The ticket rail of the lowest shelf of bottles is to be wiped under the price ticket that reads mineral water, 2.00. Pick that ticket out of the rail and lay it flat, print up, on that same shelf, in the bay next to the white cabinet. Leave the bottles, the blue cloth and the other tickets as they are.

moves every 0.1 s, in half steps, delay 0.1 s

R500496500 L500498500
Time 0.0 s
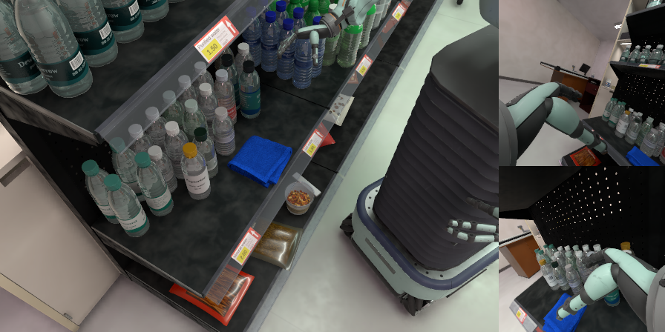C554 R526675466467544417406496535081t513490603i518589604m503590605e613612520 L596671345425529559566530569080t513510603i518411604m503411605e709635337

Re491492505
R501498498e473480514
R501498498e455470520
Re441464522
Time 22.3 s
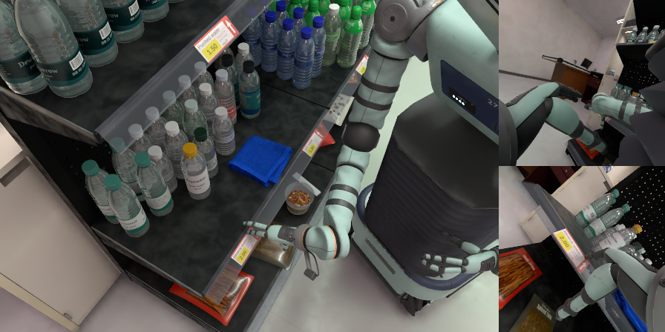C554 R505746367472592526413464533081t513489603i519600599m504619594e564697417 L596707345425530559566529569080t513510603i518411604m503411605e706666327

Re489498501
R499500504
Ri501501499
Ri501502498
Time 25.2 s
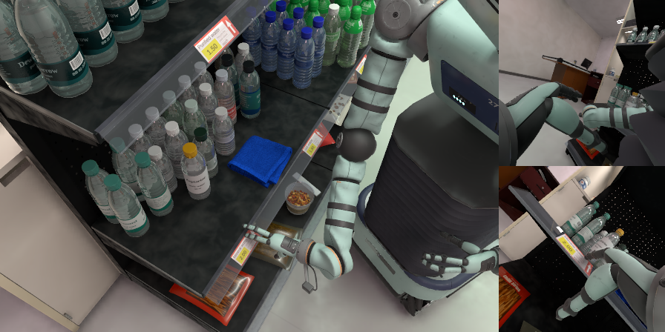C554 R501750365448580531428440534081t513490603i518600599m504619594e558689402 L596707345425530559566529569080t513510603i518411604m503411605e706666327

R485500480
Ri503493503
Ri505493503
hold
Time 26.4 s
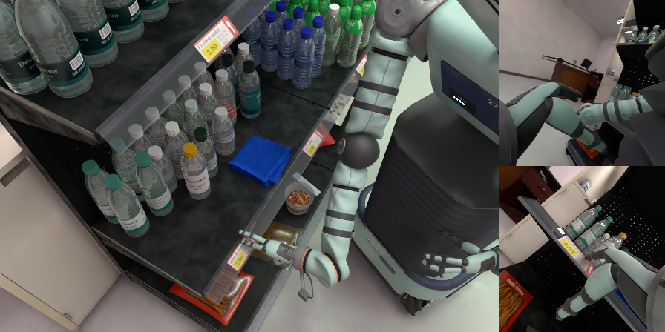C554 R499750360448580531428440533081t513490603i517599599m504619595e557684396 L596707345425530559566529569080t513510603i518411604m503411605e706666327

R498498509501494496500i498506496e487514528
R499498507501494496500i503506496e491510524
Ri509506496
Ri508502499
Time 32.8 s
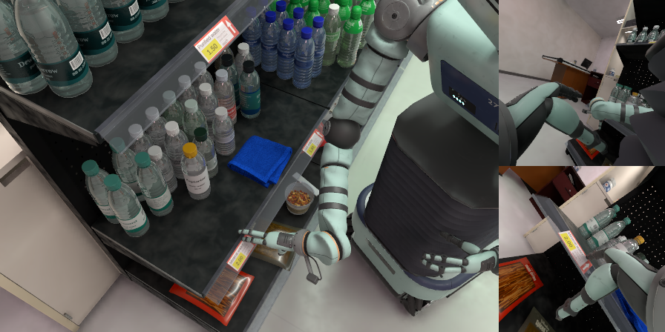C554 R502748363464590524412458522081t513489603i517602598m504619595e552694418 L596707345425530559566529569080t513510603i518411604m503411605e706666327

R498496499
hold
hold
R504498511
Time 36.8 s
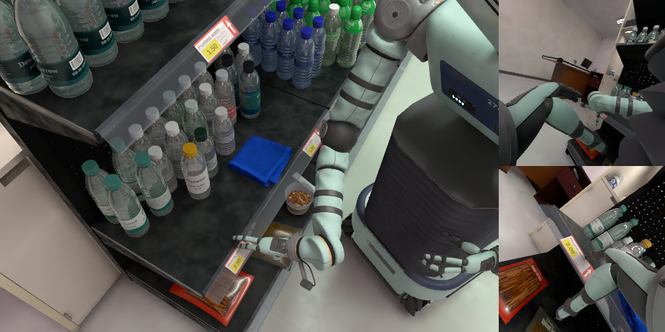C554 R499746358468592524410463523081t513490603i518600599m504619595e549691413 L596707345425530559566529569080t513510603i518411604m503411605e706666327

R497502500
R499502502
hold
hold
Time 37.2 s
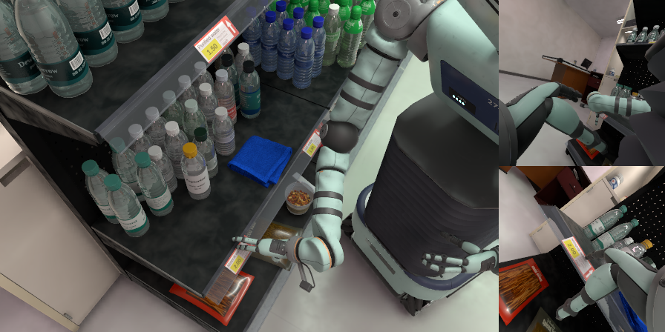C554 R499746358468592524410463523081t513490603i518601599m504619595e549690412 L596707345425530559566529569080t513510603i518411604m503411605e706666327

R508498522
R516496541
R516496547
R512496543
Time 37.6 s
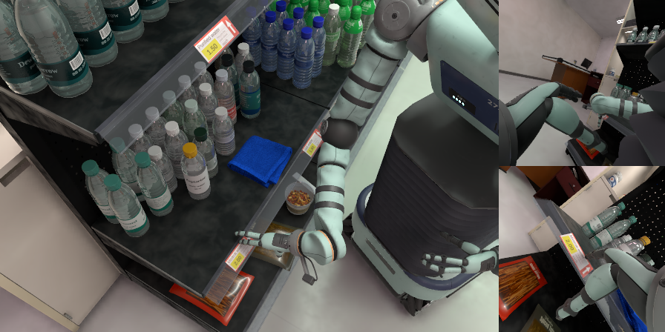C554 R501746363468592523410463523081t513490603i519601599m504619595e550693417 L596707345425530559566529569080t513510603i518411604m503411605e706666327

R506496528
hold
R502498504i499498501
hold
R502496501i498498501
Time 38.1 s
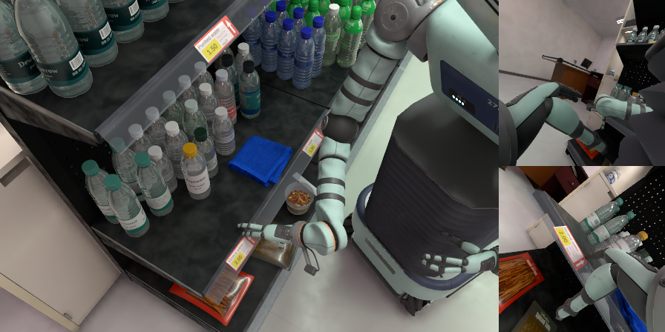C554 R502746367468592523410463523081t513490603i518600599m504619595e552695423 L596707345425530559566529569080t513510603i518411604m503411605e706666327

R501492498
R501490493
R498492480
R494494469
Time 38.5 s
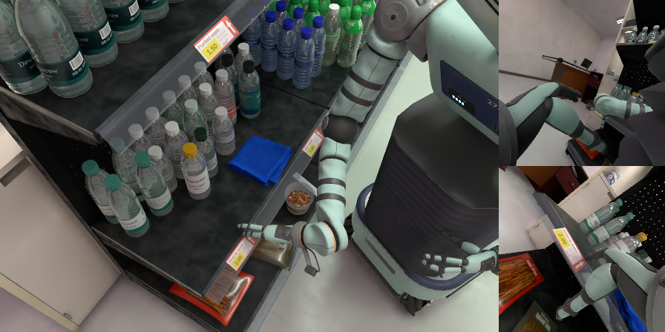C554 R502745366469592523410463523081t513490603i517599600m504619595e552695423 L596707345425530559566529569080t513510603i518411604m503411605e706666327

R489498466
R488502470e484478459
R492500481
hold
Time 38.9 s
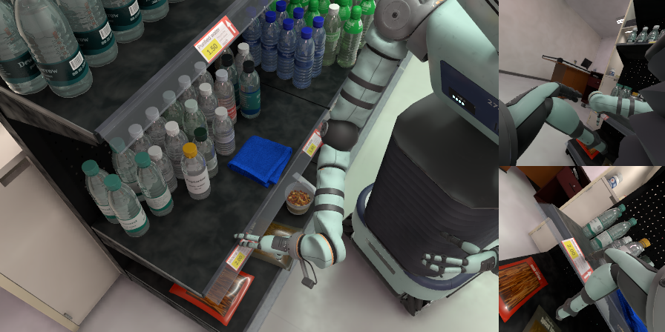C554 R500745359468592524410463523081t513490603i517598600m504619595e550692414 L596707345425530559566529569080t513510603i518411604m503411605e706666327

hold
hold
R499500502
R496504502
R496504502
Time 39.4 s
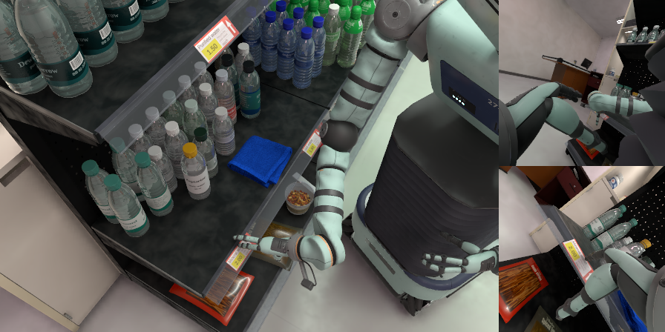C554 R500746358469592523410463523081t513490603i517599600m504619595e549691413 L596707345425530559566529569080t513510603i518411604m503411605e706666327

hold
R499500502
hold
hold
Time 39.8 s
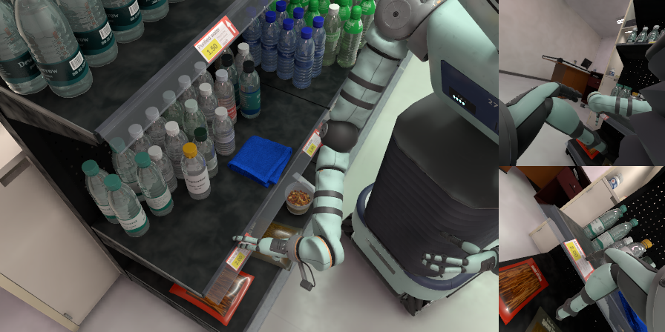C554 R499746358468592524410463523081t513490603i516599599m504619595e549691413 L596707345425530559566529569080t513510603i518411604m503411605e706666327

R496498505
R495496506
R492496507
R492496507
R495496506
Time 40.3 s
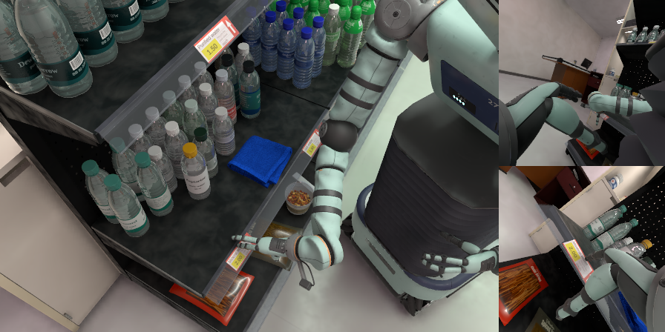C554 R499746359468592523410463523081t513490603i516598600m504619595e549691413 L596707345425530559566529569080t513510603i518411604m503411605e706666327

R496498505500500497500
hold
hold
R502496501501500506500
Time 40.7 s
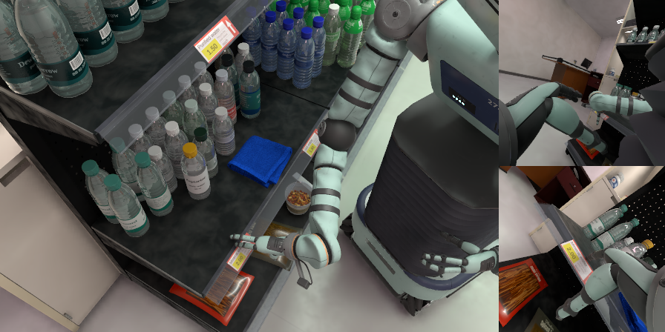C554 R498746359469592523410464523081t513490603i516599599m504619595e548691414 L596707345425530559566529569080t513510603i518411604m503411605e706666327

R503496500504498511500
R507502495504498514500
R508506493503498515500
R504506495502498510500
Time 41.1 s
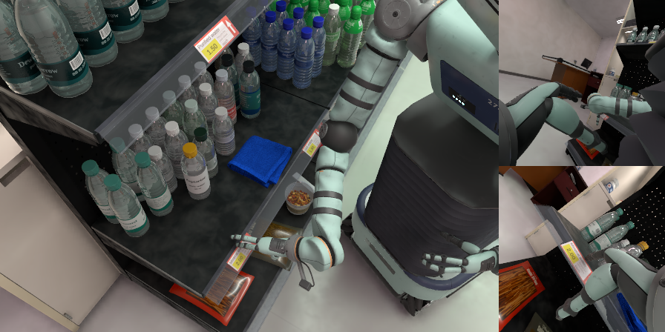C554 R498746359462589525412457521081t513490603i516599600m504619595e549690412 L596707345425530559566529569080t513510603i518411604m503411605e706666327

R499506502
R497506503
R496504505
hold
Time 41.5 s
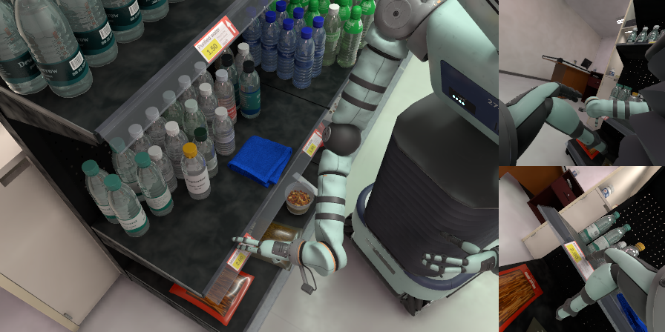C554 R498748358458587526414453520081t513490603i516600599m504619595e550689409 L596707345425530559566529569080t513510603i518411604m503411605e706666327

R499502504
hold
hold
R492498507
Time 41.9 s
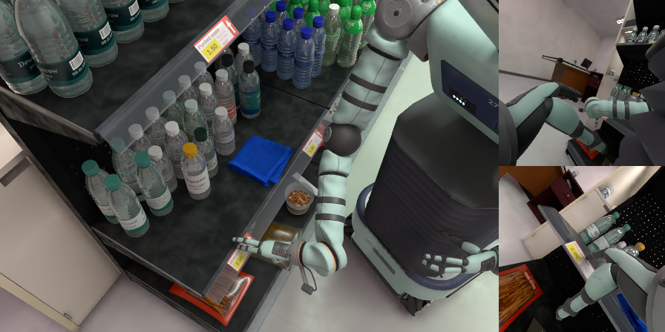C554 R498748358457587526414452519081t513490603i516600599m504619595e550689409 L596707345425530559566529569080t513510603i518411604m503411605e706666327

R490494510
R491496508
R496498505
hold
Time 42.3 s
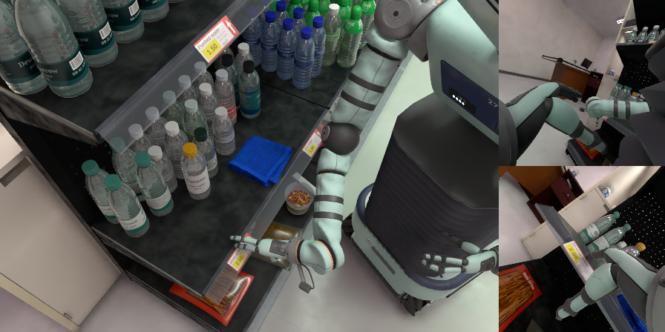C554 R497748359458587526414453519081t513490603i516600599m504619595e550690410 L596707345425530559566529569080t513510603i518411604m503411605e706666327

hold
R503492503498500496500
R507486501498502493500
R511486499496502492500
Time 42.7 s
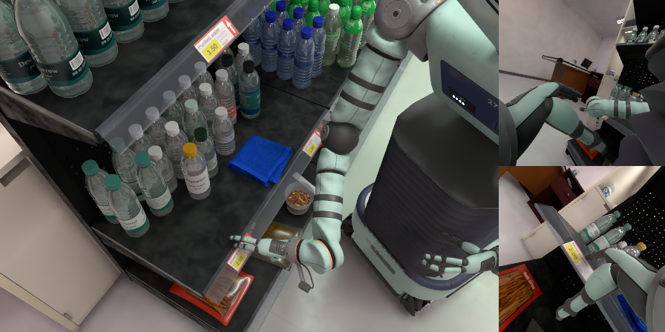C554 R497747359459588526414454520081t513490603i516600599m504619595e549690411 L596707345425530559566529569080t513510603i518411604m503411605e706666327

R514490496496500492500
R508498499
R503504503
hold
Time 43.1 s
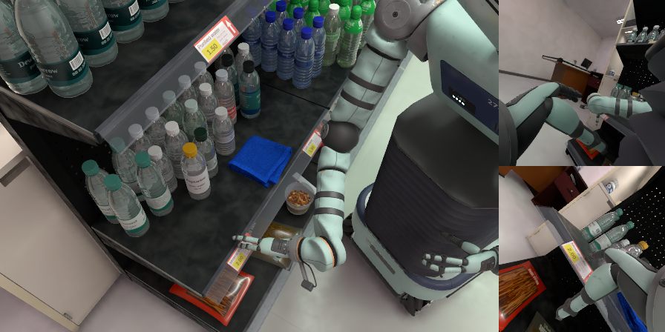C554 R499746358464590524411459521081t513490603i517599600m504619595e550691413 L596707345425530559566529569080t513510603i518411604m503411605e706666327

R499500502
hold
hold
R505498509
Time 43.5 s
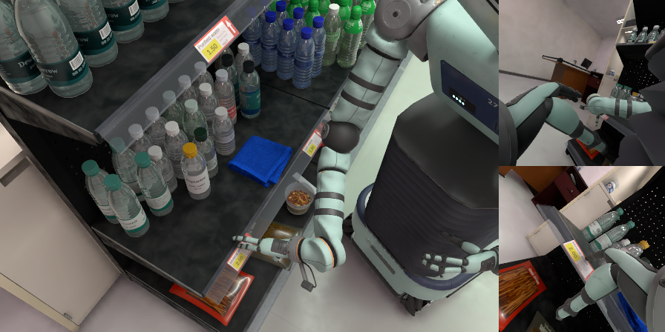C554 R499747359464590524412458521081t513490603i516599599m504619595e550691412 L596707345425530559566529569080t513510603i518411604m503411605e706666327

R509496518
R507496513
R502498507
hold
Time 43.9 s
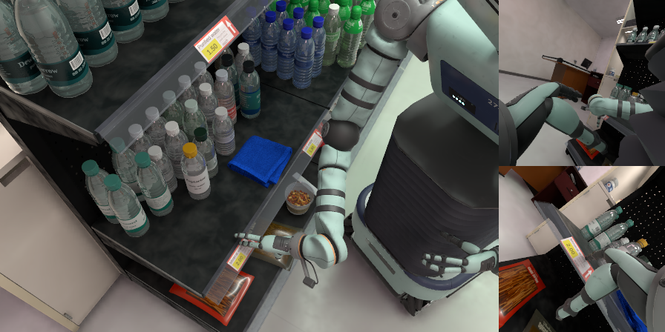C554 R500747361464590524411459521081t513490603i517599599m504619595e551692415 L596707345425530559566529569080t513510603i518411604m503411605e706666327

hold
R503494503
R508492506
R516492521
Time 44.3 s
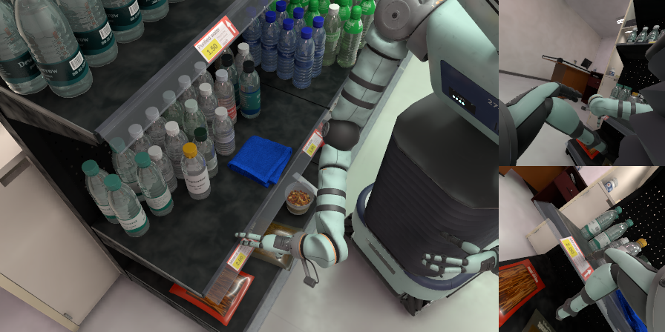C554 R501746361464590524411459521081t513490603i517599600m504619595e551693416 L596707345425530559566529569080t513510603i518411604m503411605e706666327

R522492533e506516538
R523496539e506514541
R520500536
R513502526
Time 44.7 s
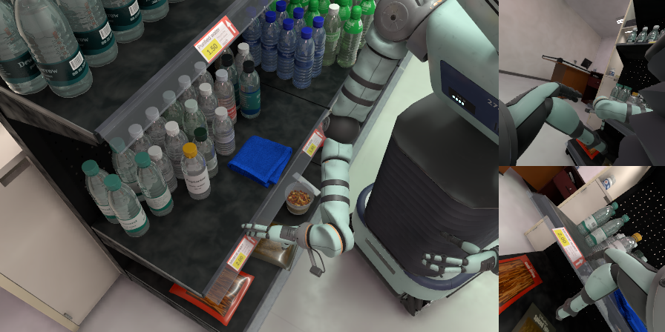C554 R506746369464590524411459521081t513490603i517599600m504619595e553696425 L596707345425530559566529569080t513510603i518411604m503411605e706666327

R504504514
R498504506
hold
hold
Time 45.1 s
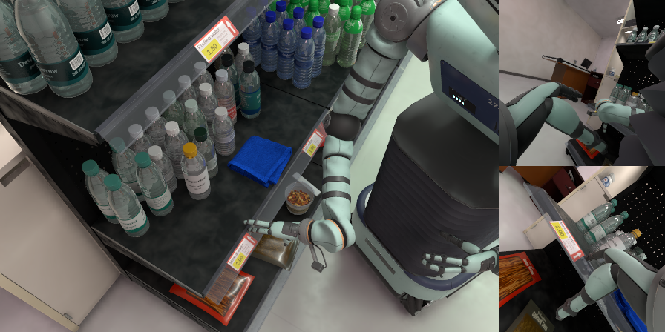C554 R506747370464590524412458521081t513490603i517599599m504619595e554697426 L596707345425530559566529569080t513510603i518411604m503411605e706666327

hold
R497498497
R495498493
R493498489
R495498491
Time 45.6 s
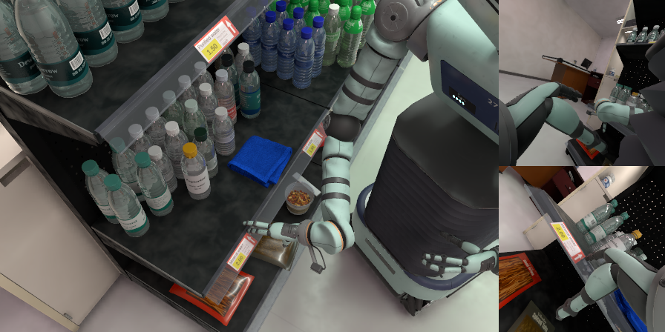C554 R505747369463590524412458521081t513490603i516599599m504619595e554696425 L596707345425530559566529569080t513510603i518411604m503411605e706666327

R497498495
hold
hold
hold
R496496499
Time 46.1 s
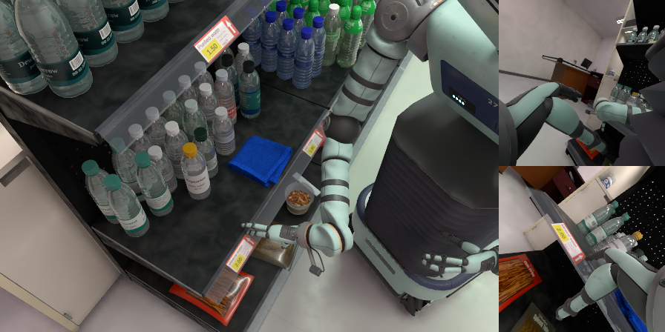C554 R504747368463590524412458521081t513490603i516599599m504619595e553696423 L596707345425530559566529569080t513510603i518411604m503411605e706666327

R491496498
R487494497
R487494497
R493496499
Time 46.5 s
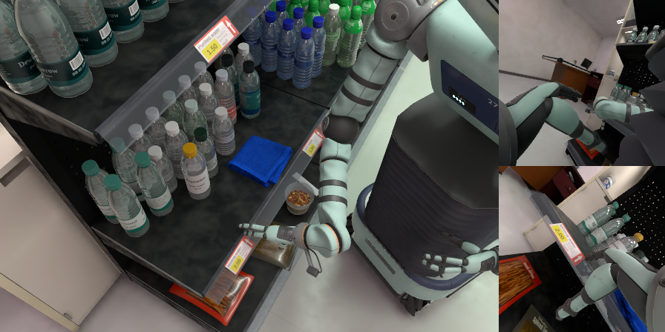C554 R502746367463590524412458521081t513490603i516599599m504619595e552695423 L596707345425530559566529569080t513510603i518411604m503411605e706666327

hold
hold
R505494504
R508492506
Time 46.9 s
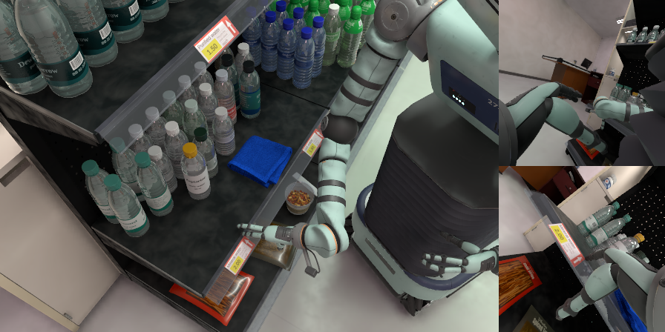C554 R502746367464590524411459521081t513490603i516599600m504619595e551695422 L596707345425530559566529569080t513510603i518411604m503411605e706666327

R512494504
R516498503
R510502500
R503506500
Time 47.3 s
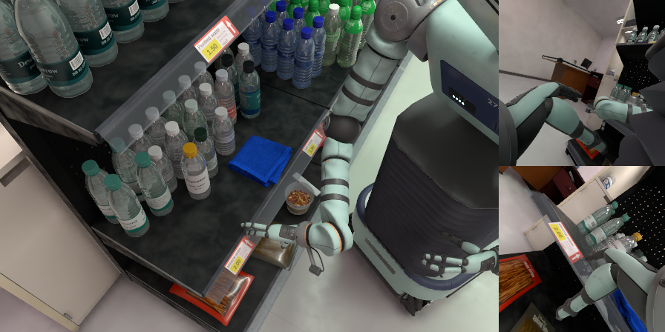C554 R504746368464590524411459521081t513490603i517599600m504619595e553696424 L596707345425530559566529569080t513510603i518411604m503411605e706666327

R500504500
R498500499
R494500495
R493498492
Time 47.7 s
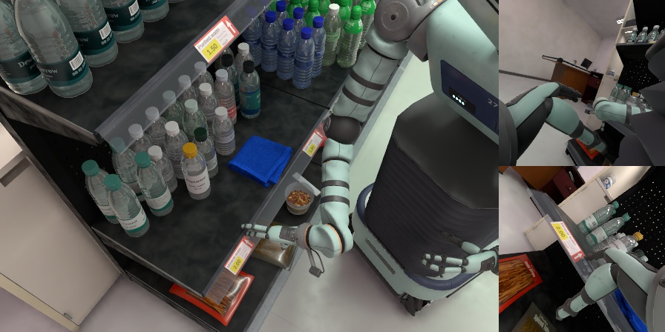C554 R504747367464590524412458521081t513490603i516599599m504619595e553696423 L596707345425530559566529569080t513510603i518411604m503411605e706666327

R497498495
hold
hold
hold
R495498496
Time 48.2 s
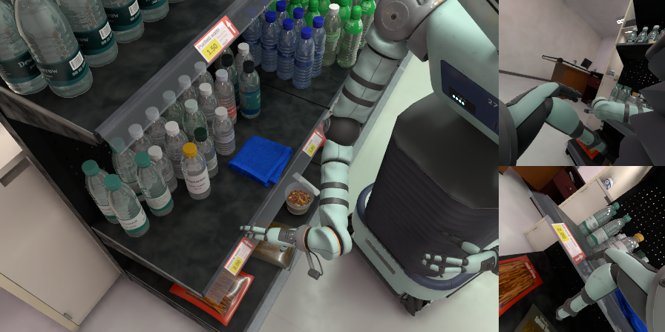C554 R503747366463590524412458521081t513490603i516599599m504619595e553695421 L596707345425530559566529569080t513510603i518411604m503411605e706666327

R491496492
hold
R498498499
hold
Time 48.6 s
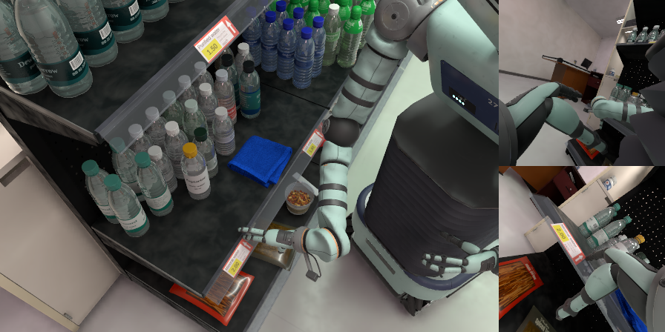C554 R502747365463590524412458521081t513490603i516599599m504619595e552694420 L596707345425530559566529569080t513510603i518411604m503411605e706666327

R499498502
R499498502
R495498496
R491496492
hold
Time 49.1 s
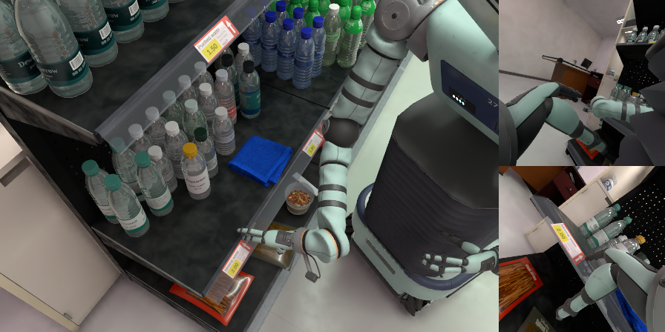C554 R501747364463590524412458521081t513490603i516599599m504619595e551694418 L596707345425530559566529569080t513510603i518411604m503411605e706666327

hold
hold
R495498496
R491496492
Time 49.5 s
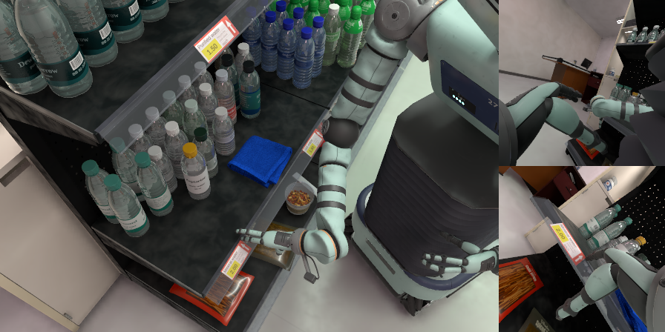C554 R501747363463590524412458521081t513490603i516599599m504619595e551694418 L596707345425530559566529569080t513510603i518411604m503411605e706666327

R492496494
Re489494494
hold
hold
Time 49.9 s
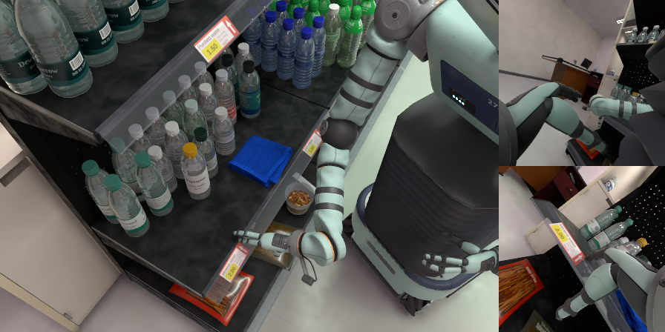C554 R499746362464590524412458521081t513490603i516599599m504619595e550692416 L596707345425530559566529569080t513510603i518411604m503411605e706666327

R503494505
R507490508501500498500
R505490504503496497500
R503490500505488497500
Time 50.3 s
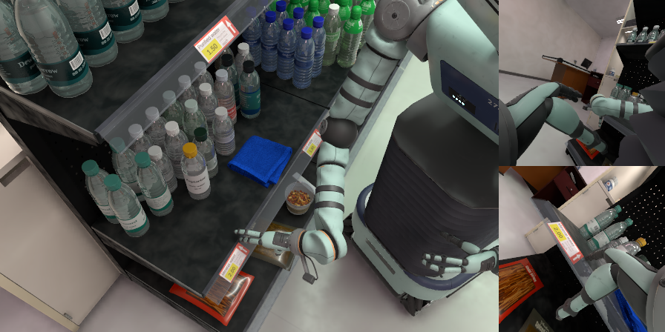C554 R500745363464590525411459521081t513490603i516599600m504619595e550693418 L596707345425530559566529569080t513510603i518411604m503411605e706666327

R501486498511478493500
R499482494515470491500
R498482493515468491500
R495482493516468490500
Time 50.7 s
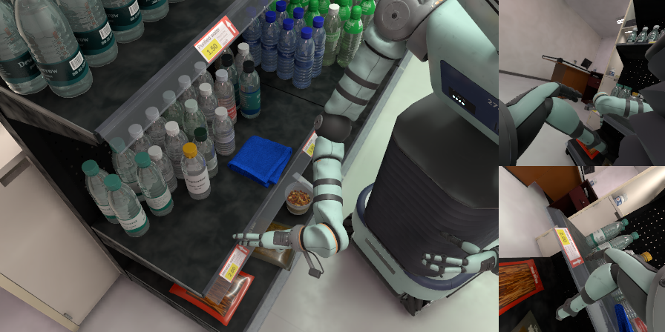C554 R500743361464590526407463501081t513490603i517599600m504619595e547693422 L596707345425530559566529569080t513510603i518411604m503411605e706666327

R492484494516466490500e457482522
R489486494515466491500e452478521
R484486495515466491500
R481486492516466490500
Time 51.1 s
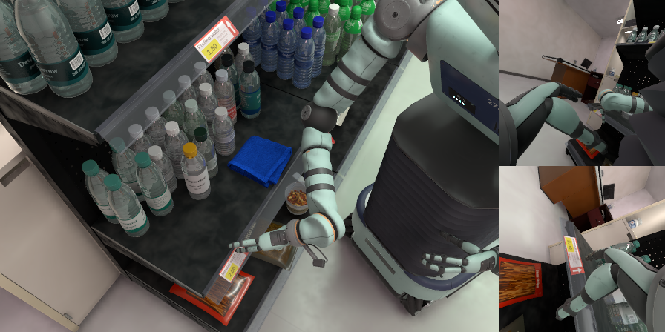C554 R498740360464589528408471473081t513490603i517599600m504619595e538690427 L596707345425530559566529569080t513510603i518411604m503411605e706666327

R478488492516466490500
R476490491515466491500
R473492491515468491500
R472492490516466490500
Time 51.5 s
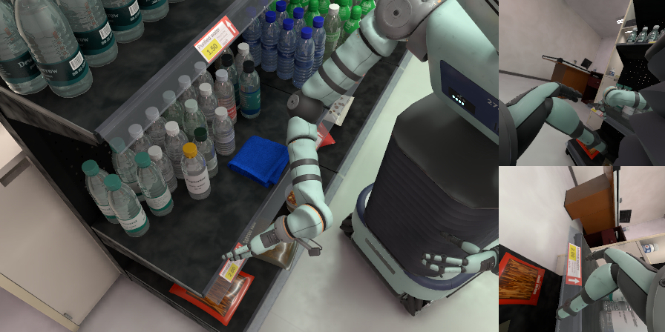C554 R492738358462588529419484444081t513490603i517599600m504619595e527682430 L596707345425530559566529569080t513510603i518411604m503411605e706666327

R470494489515466491500e456458500
R469494491512466492500e458456497
R468496489512466492500
R469496491512466492500
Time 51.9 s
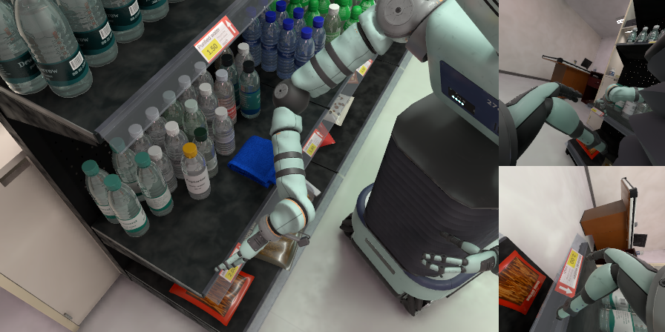C554 R486738356460587529433494426081t513490603i517599600m504619595e520675431 L596707345425530559566529569080t513510603i518411604m503411605e706666327

R477496494511474493500
R484496495505484497500
R491496498501492498500
hold
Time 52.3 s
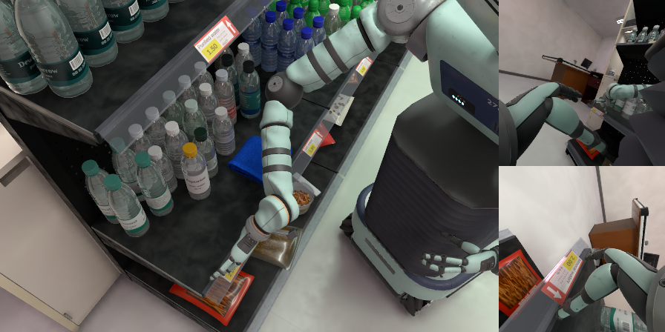C554 R481738354459587528447502415081t513490603i517599600m504619595e515669430 L596707345425530559566529569080t513510603i518411604m503411605e706666327

hold
hold
R502500501
R499504502
R499504502
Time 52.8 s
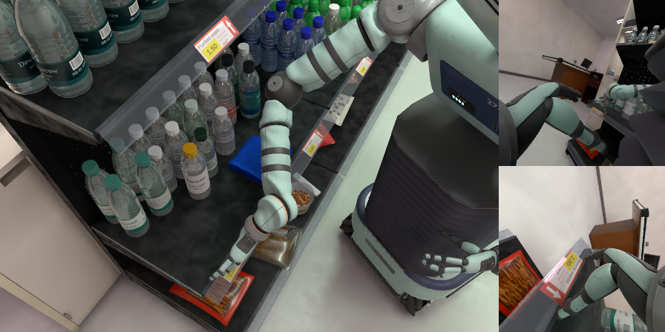C554 R481738354459587527447502415081t513490603i517599600m504619595e515669430 L596707345425530559566529569080t513510603i518411604m503411605e706666327

R499502502
hold
R500498503
hold
hold
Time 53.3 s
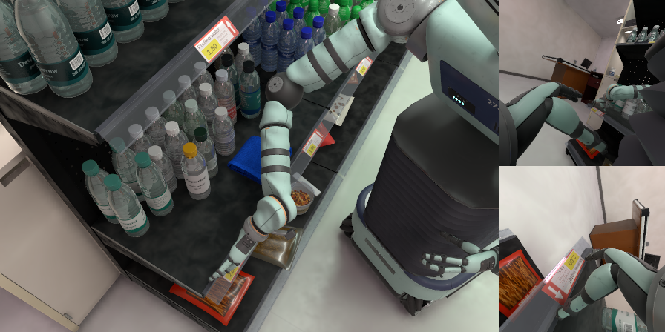C554 R481739354459587527447502415081t513490603i517599600m504619595e516669430 L596707345425530559566529569080t513510603i518411604m503411605e706666327

R500498500
hold
R502498501
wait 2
Rt501500500i502497502
Rt500498499i502498501
Rt501497499
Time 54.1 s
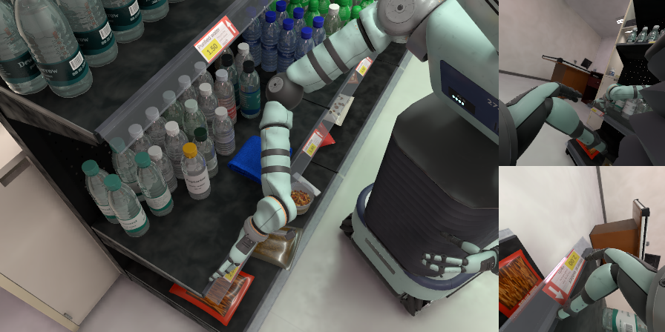C554 R481739354459587527447502415081t512489603i517598600m504619595e516669430 L596707345425530559566529569080t513510603i518411604m503411605e706666327

Ri501497502
Rt502498499i502500500
Rt501501500i502502499
Rt501502501i502500500
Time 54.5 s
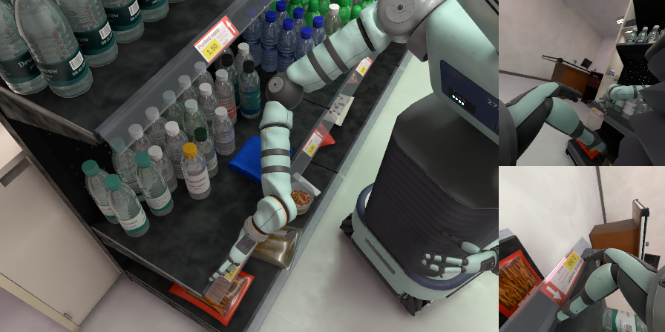C554 R481739354459587527447501415081t514487602i518596601m504619595e516669430 L596707345425530559566529569080t513510603i518411604m503411605e706666327

Rt502501501i502498501
Ri501498501
Rt498502501
Rt496504501i500498501
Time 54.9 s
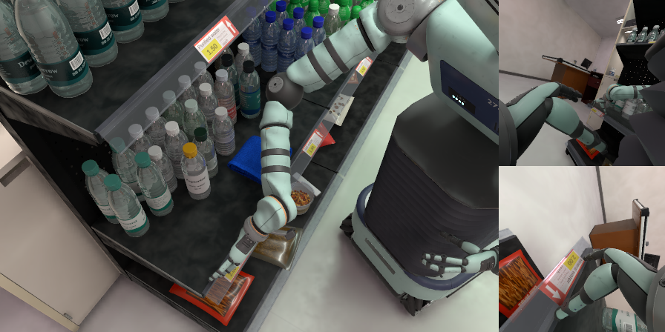C554 R481739354459587527447501415081t515487603i519596601m504619595e516669430 L596707345425530559566529569080t513510603i518411604m503411605e706666327

Ri499498501
Rt498507501i499497501
R500498500499500502500t499506501i499497501
R500498497497502503500t500505501
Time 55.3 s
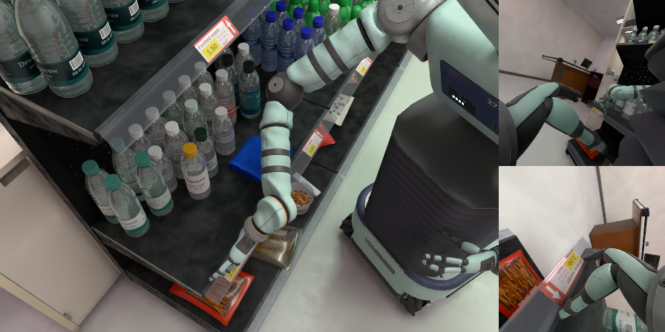C554 R481739354459587527447501415081t511492604i518595602m504619595e516669430 L596707345425530559566529569080t513510603i518411604m503411605e706666327

Rt501503501i500497501
hold
R499498502498500499500i500497501
hold
